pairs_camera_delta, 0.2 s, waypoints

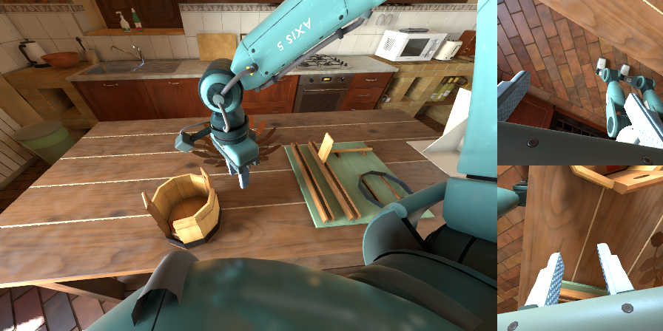R -24 25 397, 7 68 73, -56 -58 59, 40. L -513 54 131, 0 71 70, 93 -25 26, 110. Base. Head -21 45. Camera 509, 0 -71 -70

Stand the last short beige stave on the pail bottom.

R: position x=+92 y=-47 z=+57 rotation rx=-0.8 ry=-15.3 rz=-13.3 | L: position x=+1 y=+0 z=+1 rotation rx=+0.1 ry=+0.4 rz=+0.2 | base forward=+0 left=+0 turn_left=+0.0 | head pan=+0.1 tilt=+0.0
